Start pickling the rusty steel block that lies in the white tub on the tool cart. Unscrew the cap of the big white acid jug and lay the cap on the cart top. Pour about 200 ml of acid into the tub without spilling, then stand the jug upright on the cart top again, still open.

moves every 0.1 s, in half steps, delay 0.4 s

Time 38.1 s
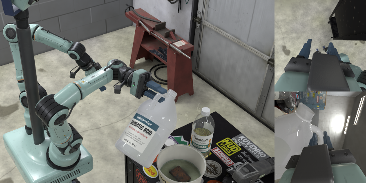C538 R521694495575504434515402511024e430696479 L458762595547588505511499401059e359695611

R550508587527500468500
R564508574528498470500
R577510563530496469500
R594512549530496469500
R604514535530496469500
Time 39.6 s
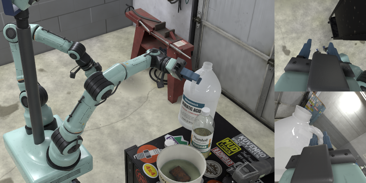C538 R564704525575500434458422453022e466700513 L458762595547588505511499401059e359695611

R517528486504500494500
R506530492
R501530497
R500526500505500496500
R498514501507500496500
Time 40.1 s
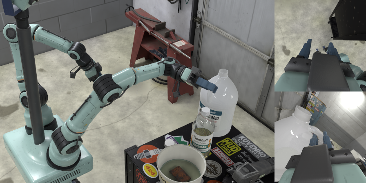C538 R576710519575500434454429447022e471704514 L458762595547588505511499401059e359695611

hold
R497498499506500494500
hold
hold
R498496501
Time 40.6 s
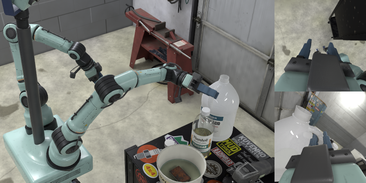C538 R577716518575500434453430446022e472704514 L458762595547588505511499401059e359695611

R498496501503500495500
R498496501504500494500
hold
hold
hold
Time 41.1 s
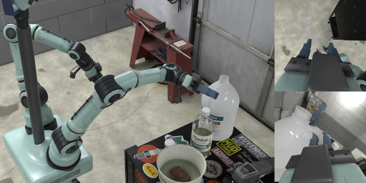C538 R577716518575500434452431445022e472704514 L458762595547588505511499401059e359695611

hold
hold
R498498501
R498502501
hold
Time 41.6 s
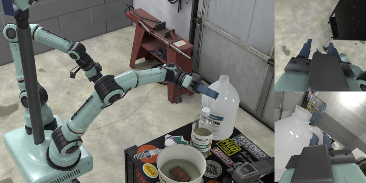C538 R577716518575500434451432445022e472704514 L458762595547588505511499401059e359695611

R498504501500502500510
R497502499503502497500
R495506497506504494500
R495508497508504491500
R492508496510504491500
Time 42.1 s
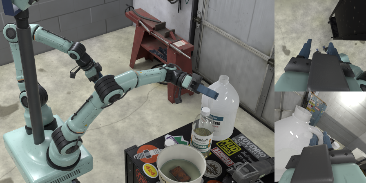C538 R577716518575500434451432445022e472704514 L458762595547588505511499401059e359695611

R487504504506504494500
R481502513
R476500523
R473500526
R467500534
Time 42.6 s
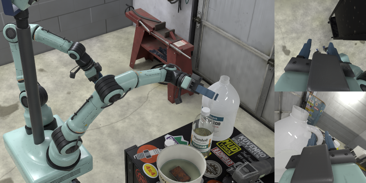C538 R576717517573500432447437443032e472704515 L458762595547588505511499401059e359695611

R458500539500500500512
R447500551
R436500561500500500534
R433500564
R436500561500500500520
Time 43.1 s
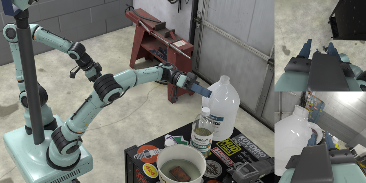C538 R570717522573500431446438443033e471703516 L458762595547588505511499401059e359695611

R447500549
R462500538
R478500522
hold
R497500503
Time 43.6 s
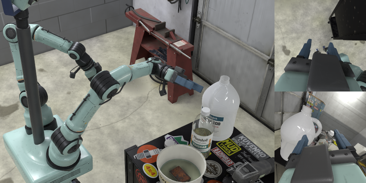C538 R558717534573500431446438443094e468701518 L458762595547588505511499401059e360695611

hold
hold
hold
hold
hold
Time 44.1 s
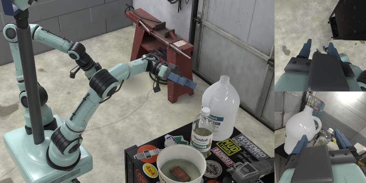C538 R554717538573500431446438443094e467701519 L458762595547588505511499401059e359695611

hold
hold
hold
hold
hold
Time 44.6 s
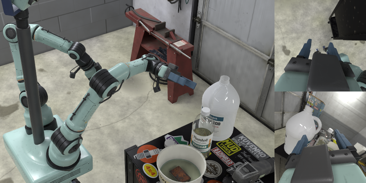C538 R554717538573500431446438443094e467701519 L458762595547588505511499401059e359695611

hold
hold
hold
hold
hold
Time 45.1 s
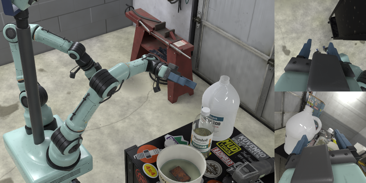C538 R554717538573500431446438443094e467701519 L458762595547588505511499401059e359695611

hold
hold
hold
hold
hold
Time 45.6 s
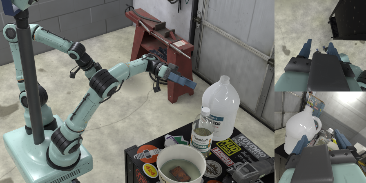C538 R554717538573500431446438443094e467701519 L458762595547588505511499401059e359695611

done
